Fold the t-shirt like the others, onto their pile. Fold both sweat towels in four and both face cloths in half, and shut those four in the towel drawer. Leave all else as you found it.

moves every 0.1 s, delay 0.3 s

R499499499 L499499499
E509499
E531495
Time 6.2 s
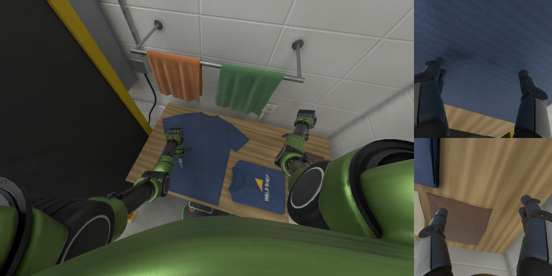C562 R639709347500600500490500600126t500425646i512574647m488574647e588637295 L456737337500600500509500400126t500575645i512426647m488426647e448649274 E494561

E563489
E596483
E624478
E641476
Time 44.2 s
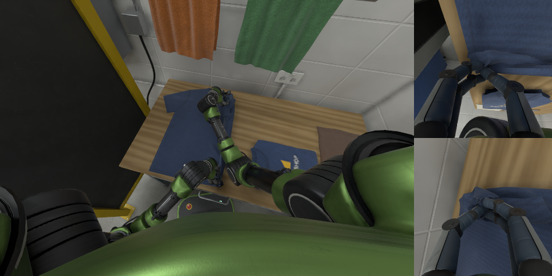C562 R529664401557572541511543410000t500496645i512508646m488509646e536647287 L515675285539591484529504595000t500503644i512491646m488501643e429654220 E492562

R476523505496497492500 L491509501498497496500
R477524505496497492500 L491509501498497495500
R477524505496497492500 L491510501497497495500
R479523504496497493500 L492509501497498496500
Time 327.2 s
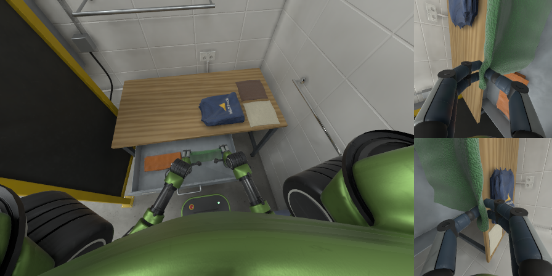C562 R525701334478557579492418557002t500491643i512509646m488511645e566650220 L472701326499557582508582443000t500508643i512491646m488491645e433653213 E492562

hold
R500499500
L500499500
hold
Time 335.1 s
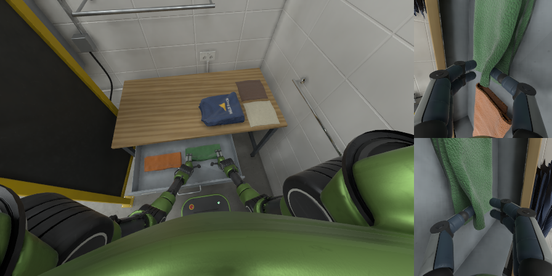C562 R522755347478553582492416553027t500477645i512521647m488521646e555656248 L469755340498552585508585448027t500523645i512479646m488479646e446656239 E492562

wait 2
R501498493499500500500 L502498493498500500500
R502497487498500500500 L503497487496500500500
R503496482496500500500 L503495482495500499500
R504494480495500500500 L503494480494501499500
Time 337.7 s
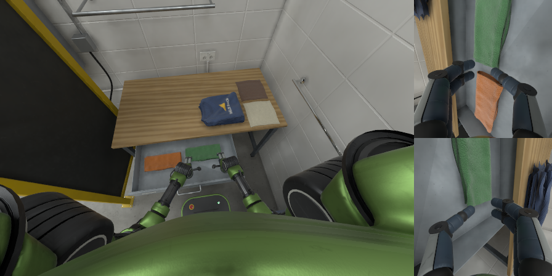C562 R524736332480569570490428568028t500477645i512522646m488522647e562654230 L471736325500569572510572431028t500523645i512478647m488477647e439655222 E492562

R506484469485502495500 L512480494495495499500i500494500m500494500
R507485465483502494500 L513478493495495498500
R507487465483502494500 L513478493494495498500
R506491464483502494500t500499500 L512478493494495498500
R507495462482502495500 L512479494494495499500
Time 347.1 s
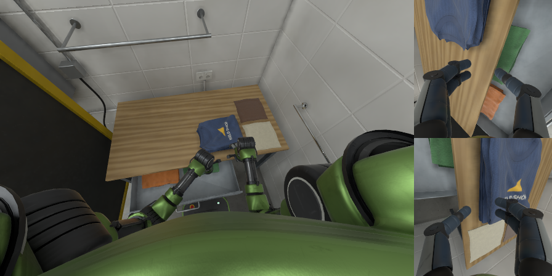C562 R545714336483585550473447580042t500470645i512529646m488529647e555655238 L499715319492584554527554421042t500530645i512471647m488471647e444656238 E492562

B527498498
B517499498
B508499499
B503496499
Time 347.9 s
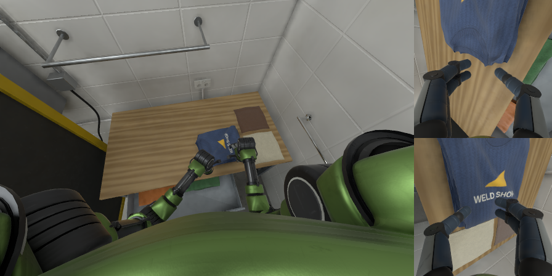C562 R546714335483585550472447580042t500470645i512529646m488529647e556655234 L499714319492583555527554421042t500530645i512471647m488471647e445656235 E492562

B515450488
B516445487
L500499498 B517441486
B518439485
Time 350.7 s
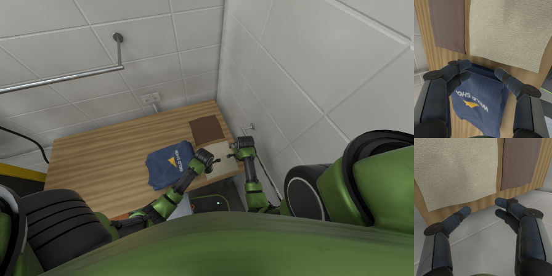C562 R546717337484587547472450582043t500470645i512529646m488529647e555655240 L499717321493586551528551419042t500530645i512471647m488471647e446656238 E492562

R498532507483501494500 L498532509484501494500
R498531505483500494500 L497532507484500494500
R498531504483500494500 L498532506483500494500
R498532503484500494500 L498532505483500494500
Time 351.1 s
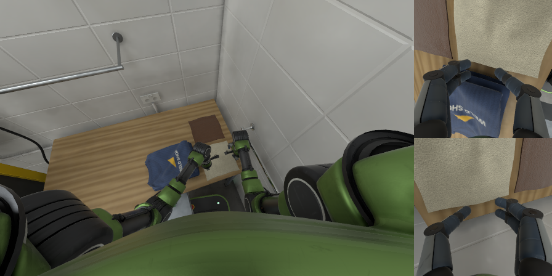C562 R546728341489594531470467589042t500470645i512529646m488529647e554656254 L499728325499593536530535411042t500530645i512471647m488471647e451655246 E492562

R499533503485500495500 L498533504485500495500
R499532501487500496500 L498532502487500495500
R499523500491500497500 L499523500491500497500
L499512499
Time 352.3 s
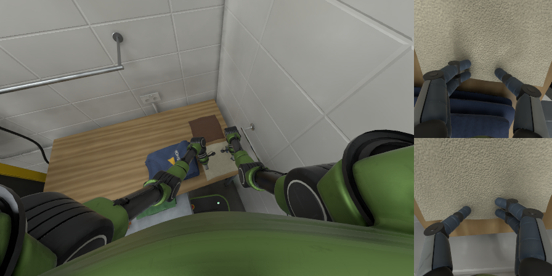C562 R545747342500600501468499595043t500470645i512529646m488529647e550651282 L498747327509599507532504405042t500530645i512471647m488471647e459648270 E492562

R499502499 L500502499
R500502499
R500502499t500500501 L500502499
hold
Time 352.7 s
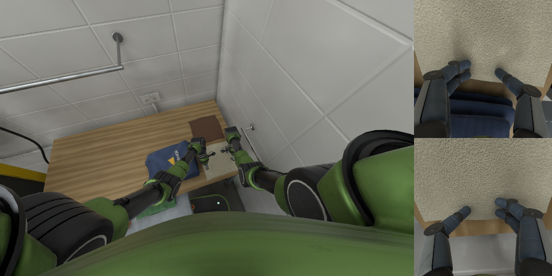C562 R545747342500600501468499595042t500470645i512529646m488529647e550651282 L498747327509599507532503405042t500530645i512471647m488471647e459648271 E492562

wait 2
Rt500501500 L500503499t500501501
hold
Rm500500499 L500502499
hold
Ri500500501
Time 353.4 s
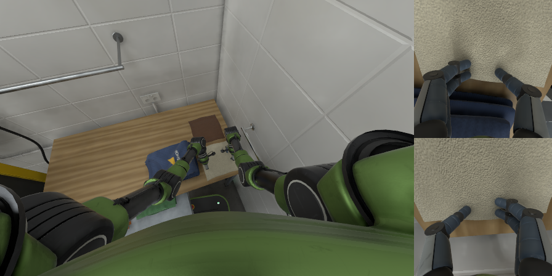C562 R546748343500600501468499595042t500470646i512529646m488529646e550650283 L498747327509599506532503405042t500530646i512471647m488471646e460648272 E492562

hold
R500502499
Rm500500501
hold
Rt500505500i500495500m500497501 Lt500496500i500504500m500504500
Ri500494500m500496500 Lt500495500i500505500m500505500
Rt500505500m500495500 Lt500495500i500505500
Rt500505500i500494500m500495500 Lt500495500i500505500m500505500
Rt500505500i500494499m500495500 L499502499t500495500i500505500m500505500
R500501498t500505500i500494499m500495500 Lt500495500i500505500
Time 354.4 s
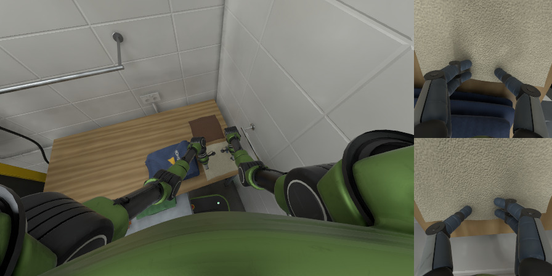C562 R545748343500600501468499595036t500473646i512526647m488527647e550650283 L499747327509599506532503405037t500528646i512474647m488474646e460648272 E492562

Rt500505500i500494500m500495500 Lt500495500i500505500m500505500
R500502498t500505500i500495500m500495500 Lt500495500i500505500m500505500
Rt500505500i500495500m500495500 Lt500495500i500505500
Rt500505500i500494500m500495500 Lt500495500i500505500m500505500
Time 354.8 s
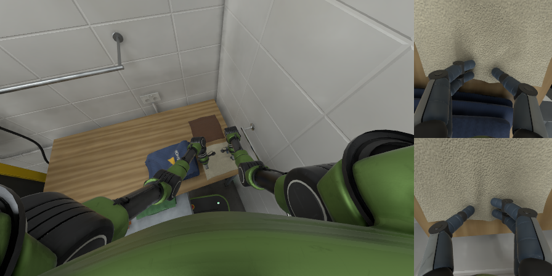C562 R545748343500600501468499595027t500477646i512520647m488522646e550650283 L499747327509599506532503405027t500523645i512480647m488478646e459648272 E492562

Rt500505500i500494500m500495500 Lt500495500i500505500m500505500
Rt500506500i500494500m500495500 Lt500495500i500505500
R500502498t500501499i500493499m500495500 Lt500495500i500506500m500505500
Ri500493499m500495500 Lt500495500i500506500m500505500
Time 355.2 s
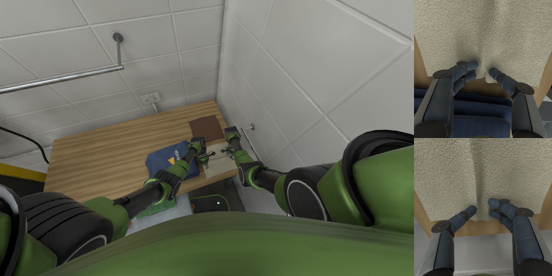C562 R545747343500600501468499595019t500481646i512516647m488518646e550650283 L498747328509599507532504405017t500518645i512485647m488482646e459648271 E492562

Ri500493499m500496500 Lt500495500i500506500m500505500
R500501499i500494499m500496500 L499503498t500495500i500506500m500505500
Rt500499501i500494500m500496501 Lt500494500i500506500m500505500
R500501498i500494500 L499503497t500499499i500507499m500506500
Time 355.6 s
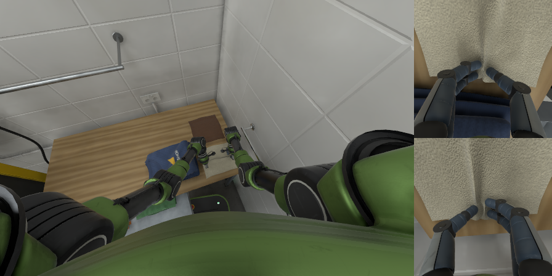C562 R545747343500600501468499595012t500482645i512510647m488512646e550650283 L499747328509599507532504405008t500513646i512490647m488486647e459648271 E492562

R500502498i500494499m500496500 L499502497i500507499m500506500
Ri500493499m500495500 Lt500496498i500504498m500502499
Rm500495500 Lt500489496i500507496m500506497
Ri500498499m500495500 Lt500483493i500511494m500510495
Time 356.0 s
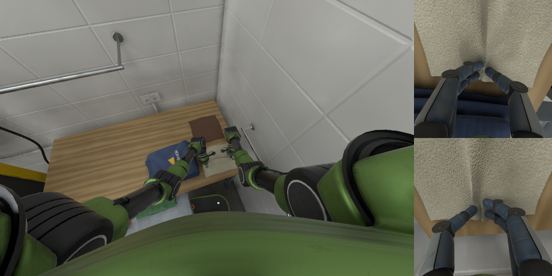C562 R545747343500600502468498595009t500481646i512507648m488508647e550650283 L499747328509599507532504405005t500512646i512494648m488488648e459648271 E492562

Rm500494500 L499503497t500481491i500515492m500513494
R501502497t500508498i500492497m500496498 Li500515493
Rt500514495i500487495m500492496 Lt500483492
Rt500518492i500484492m500488493
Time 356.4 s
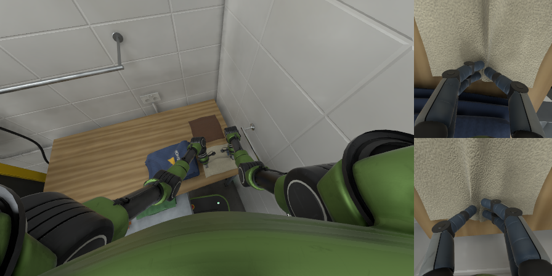C562 R545747343500600502468498595008t500480646i512505648m488505647e550650283 L499747327509599507532504405001t500510645i512494647m488490646e459648271 E492562

R500501498t500517493
Rt500514494i500485492
R501502498i500485493
hold
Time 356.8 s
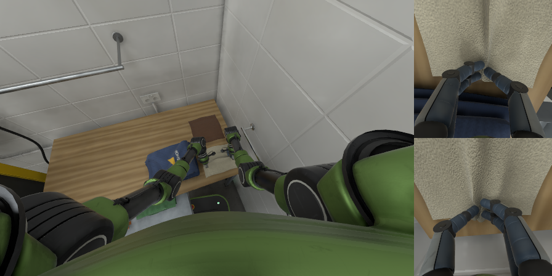C562 R545747343500600502468498595000t500485644i512504647m488502646e550651283 L499747328509599507532504405001t500510645i512494647m488490646e460648271 E492562

L499503497
hold
hold
L499502497
hold
hold
L499503497
hold
hold
hold
L499502497
hold
hold
L499503497
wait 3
R502497497502500500500 L499497496501500500500
R502492497503500501500 L499492495503500501500
R503488496505500502500 L498487495505500502500
R502484497506500502500 L498484496506500502500
R501482497507500502500 L497482496506500503500
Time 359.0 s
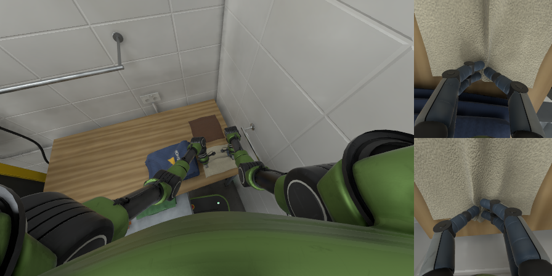C562 R545747342499600502468498595000t500485644i512503647m488502646e550651280 L499747327509599508532504405000t500510645i512494647m488491646e459649269 E492562

R500481498508500502500 L497482496507500503500
R499481498508500502500 L497482497507500503500
R499482498507500502500 L497483497507500503500
R499487498505500501500 L497487497
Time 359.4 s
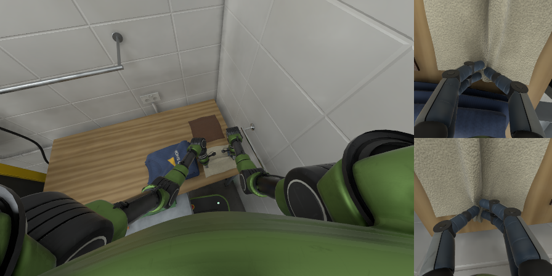C562 R545742342497600508468491594000t500485644i512502647m488502646e551653273 L498742327507599514532511406000t500510645i512494647m488491646e456652262 E492562

R500492499
R500496499502500500500
R501498500
hold
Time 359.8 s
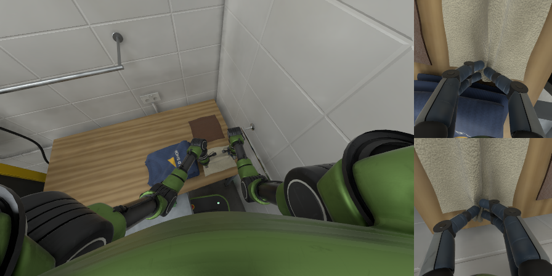C562 R545737342495599515468484593000t500486644i512502647m488502646e552655267 L498737327504598520531518407000t500510645i512494647m488491646e455653257 E492562

hold
R501489498505500501500 L499490498505500502500
R501478497509500503500 L499479496509500503500
R501470496512500504500 L499471494513500504500
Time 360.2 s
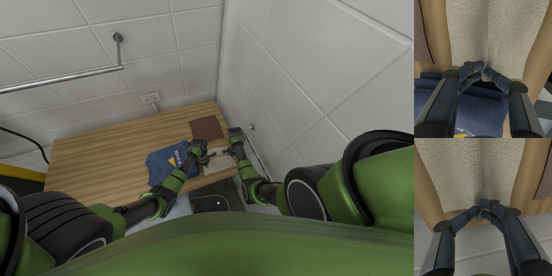C562 R545737342494599516468483593000t500486644i512502647m488502646e552655266 L498737326504598521531518407000t500510645i512494647m488491646e455653257 E492562

R501466495514500504500 L499467492514499505500
R501465494514501504500 L499466492515499505500
R500464493515501505500 L500465491515499505500
R500464492515500505500 L500465490515500505500
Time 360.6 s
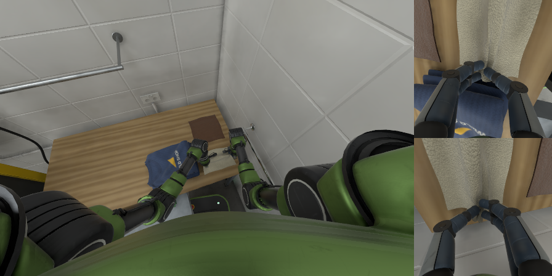C562 R545731341491597524469474591000t500486644i512501647m488502646e553656257 L498731326502596529531528409000t500510645i512494647m488491646e452655249 E492562

R500464489515500505500 L499464487515500505500
R500464485515500504500 L499465483514500505500
R500465480514500504500 L498466480514500505500
R499468477513500504500 L497469477513500505500
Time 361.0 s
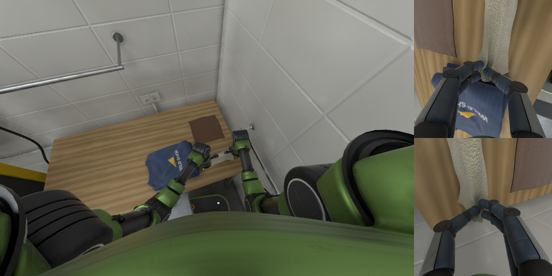C562 R545722340487592537471461587000t500486644i512501647m488502646e554656249 L498722324497591542530541414000t500509645i512494648m488491646e449656243 E492562

R498472474512500504500 L496473475512500505500
R496476472511500504500 L494477472511500504500
R493479469510500503500 L491480469510500503500
R490483466510500503500 L488484466509500503500
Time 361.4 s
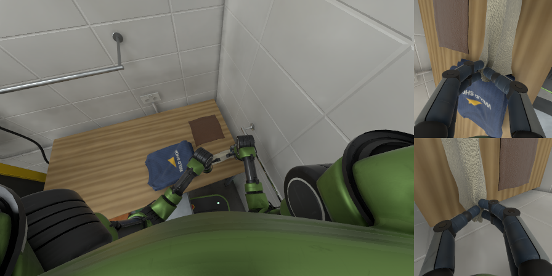C562 R544710335483584552473446579000t500486644i512501647m488502646e555654232 L498710319492582557527557422000t500509645i512493648m488491646e442656233 E492562

R488486465509500503500 L487487465508500503500
R491491473 L490492473506500502500
R495494483
L497499493
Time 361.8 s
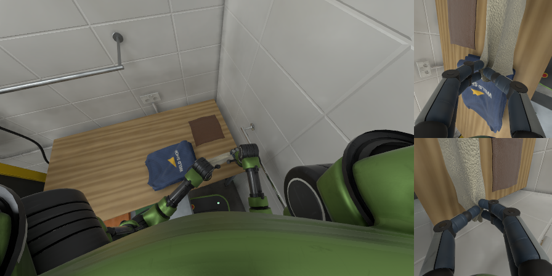C562 R542704325480577560475437573000t500487643i512501647m488503646e558650217 L495704310489575565525566429000t500509645i512493648m488491646e433655225 E492562

hold
hold
hold
hold
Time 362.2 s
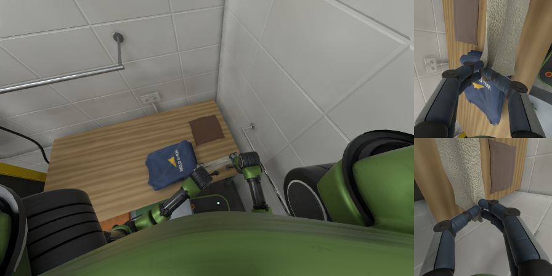C562 R540702320478575563476433571000t500487643i512501647m488503646e560647213 L493702305488572568524569432000t500509645i512493648m488491646e429654224 E492562

L499500499
hold
hold
hold
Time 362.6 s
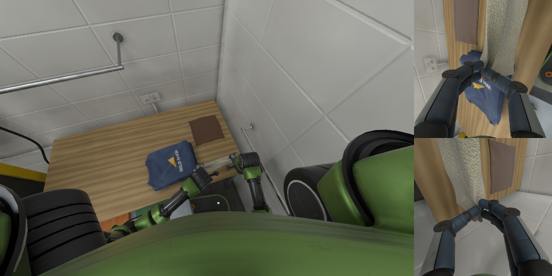C562 R540702320478574563476433571000t500487643i512501647m488503646e559647212 L493702304488572568524569432000t500509645i512493648m488491646e429654223 E492562

hold
hold
hold
hold
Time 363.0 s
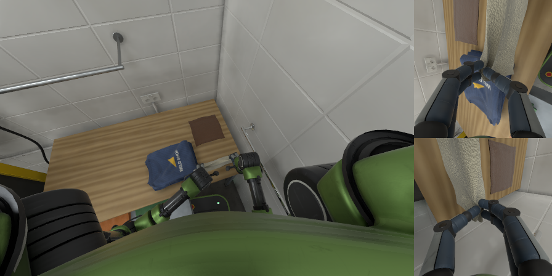C562 R540702320478574563476433571000t500487643i512501647m488503646e560647212 L493702304488572568524569432000t500509645i512493648m488491646e429654223 E492562

hold
hold
hold
hold
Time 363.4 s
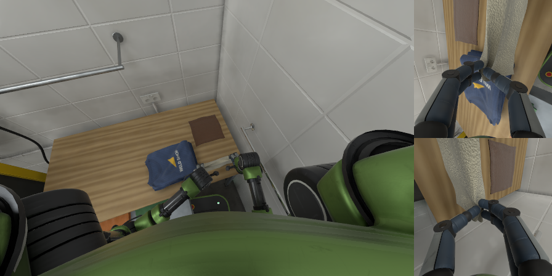C562 R540702320478574563476433571000t500487643i512501647m488503646e560647212 L493702304488572568524569432000t500509645i512493648m488491646e429654223 E492562

hold
hold
hold
hold
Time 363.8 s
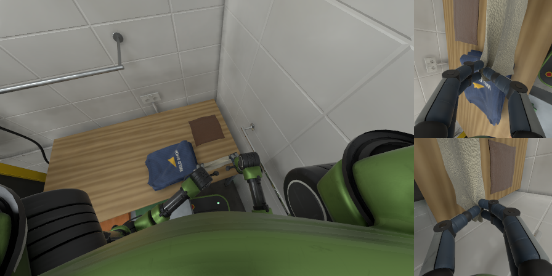C562 R540702320478574563476433571000t500487643i512501647m488503646e559647212 L493702304488572568524569432000t500509645i512493648m488491646e429654223 E492562

hold
hold
hold
hold
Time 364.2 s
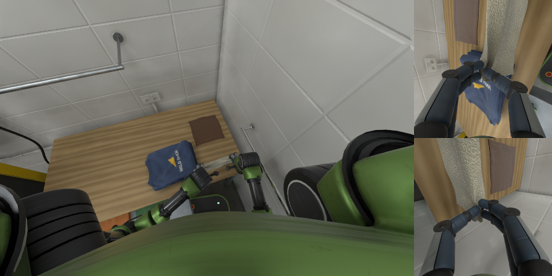C562 R540702320478574563476433571000t500487643i512501647m488503646e560647212 L493702304488572568524569432000t500509645i512493648m488491646e429654223 E492562

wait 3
B498505501
B495515502
B491528504
R496498498501501499500 B487539506
B483549507
B481556508
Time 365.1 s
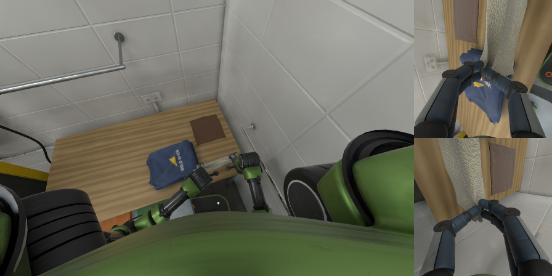C562 R538702319478575563477433571000t500487643i512501647m488503646e557647211 L492702304488572568523569431000t500509645i512493648m488491646e426654222 E492562

B480559509
B479560509
B480558508
B482553507
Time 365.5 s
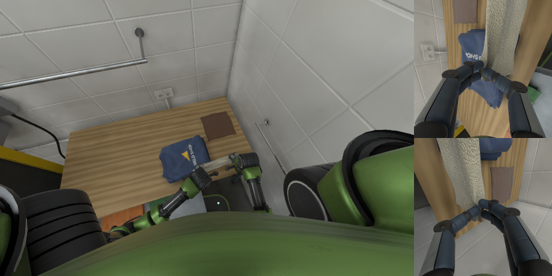C562 R540702320479574564476433570000t500487643i512501647m488503646e561647212 L493702304489572568524569432000t500509645i512493648m488491646e429654223 E492562

B485544507
B488535506
B492524504
B496512501
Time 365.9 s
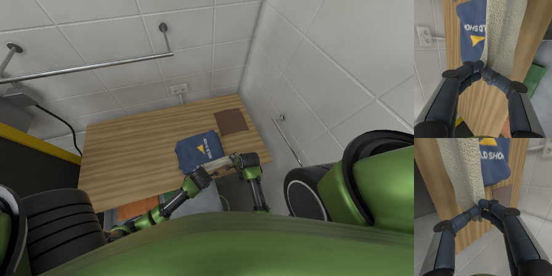C562 R541701321479574564476433570000t500487643i512501647m488503646e561647213 L494702305489572569524569432000t500509645i512493648m488491646e431654224 E492562

B492505500
B481507500
B466513500
B456518500
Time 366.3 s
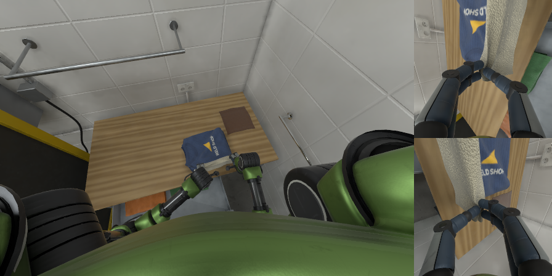C562 R541701321479574564476433570000t500487643i512501647m488503646e562647213 L494702305489572569524569432000t500509645i512493648m488491646e432654225 E492562

B453519500
B459517499
B471512499
B486506500
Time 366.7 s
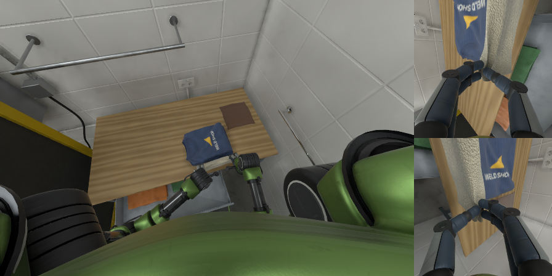C562 R539702318478574563477433571000t500487643i512501647m488503646e559647212 L492702303488572568524569431000t500509645i512493648m488491646e428654224 E492562

hold
hold
hold
hold
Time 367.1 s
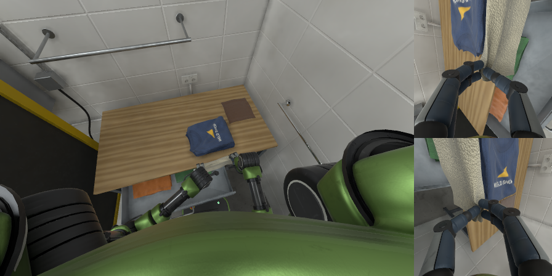C562 R541701322479574564477433570000t500487643i512501647m488503646e560648215 L494702306489572569524569432000t500509645i512493648m488491646e431654227 E492562

hold
hold
hold
hold
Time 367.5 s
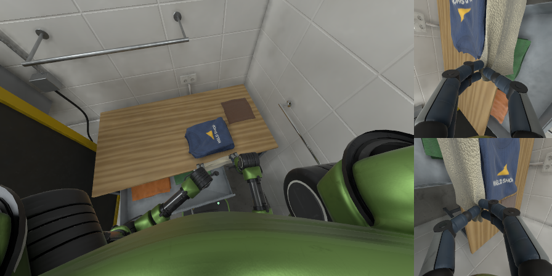C562 R540702320479574563477433570000t500487643i512501647m488503646e560647211 L493702304488572568524569431000t500509645i512493648m488491646e429654223 E492562

hold
hold
hold
hold
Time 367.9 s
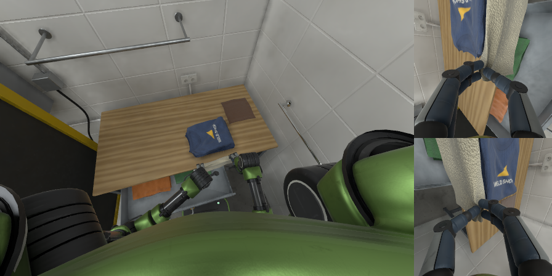C562 R540702320479574564477433570000t500487643i512501647m488503646e560647212 L493702304488572568524569432000t500509645i512493648m488491646e429654223 E492562

R499499498 L499499498
R498502496499500500500 L498502496
R494508489497501499500 L493508491497501499500
R490515482495501498500 L489515485495501499500
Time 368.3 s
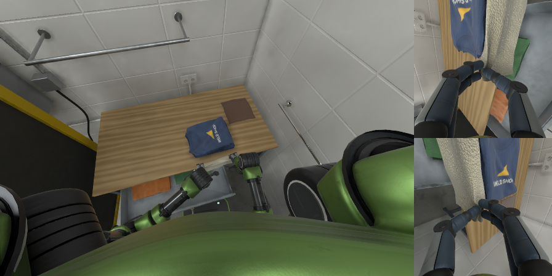C562 R540702320479574564477433570000t500487643i512501647m488503646e560647212 L493702305488572568524569432000t500509645i512493648m488491646e429654224 E492562

R487519476494502498500 L486519480493502498500
R486521473493502498500 L484522477493502498500
R486523472493502498500 L485523476493502498500
R487524472493501497500 L486523476492502498500
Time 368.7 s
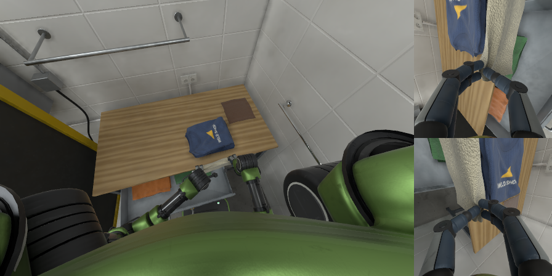C562 R537705316480577561477436573000t500487643i512500647m488503646e563647211 L491705301490575566524566429000t500509645i512493648m488491646e426653221 E492562

R488524473493501497500 L487523476492502498500
R489524473492501498500 L488524476492502498500
R490525473492502498500 L489524477493502498500
R491525473492502498500 L490525476493502498500
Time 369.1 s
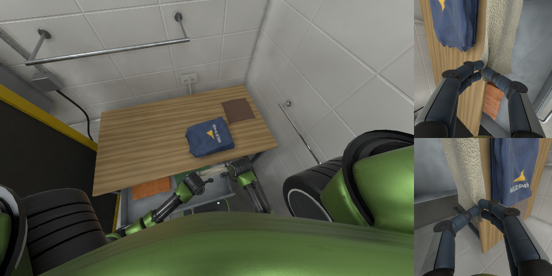C562 R534712309483581556476441578000t500487643i512500646m488503646e569646211 L487712294493579561523560424000t500509645i512493648m488491646e423652217 E492562

R492525474492502498500 L491525476492502498500
R493525474492501498500 L492525476492501498500
R493526474491501497500 L493525476490501497500
R494526474490500497500 L494525475489500497500
